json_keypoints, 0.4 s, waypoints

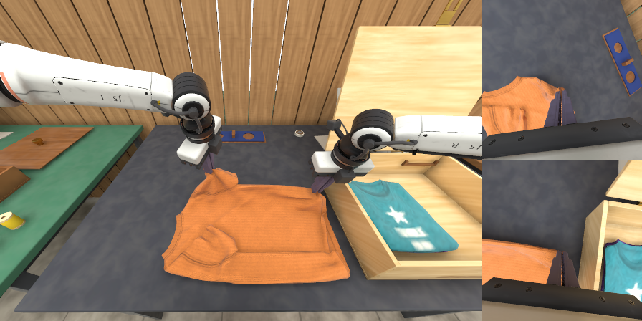R 476 -244 875, 24 0 -97, 0 -100 0, 4. L 508 98 935, 29 5 -96, 90 -34 26, 4. Base. Head 0 42. Camera 154 0 1286, 74 0 -67, 0 -100 0
{"right": {"points": [447.9, -244.6, 992.0, 476.2, -232.7, 875.4, 476.2, -256.3, 875.4]}, "left": {"points": [473.1, 92.1, 1049.2, 518.9, 93.8, 937.7, 497.4, 101.8, 931.5]}, "base": [0.0, 0.0, 0.000], "head": [-0.001, 0.734]}

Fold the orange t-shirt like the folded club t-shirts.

{"right": {"points": [415.7, -244.8, 995.8, 453.8, -233.9, 882.1, 453.8, -255.4, 882.0]}, "left": {"points": [420.3, 97.1, 1061.7, 472.6, 96.0, 953.1, 452.8, 100.3, 945.7]}, "head": [0.001, 0.735]}
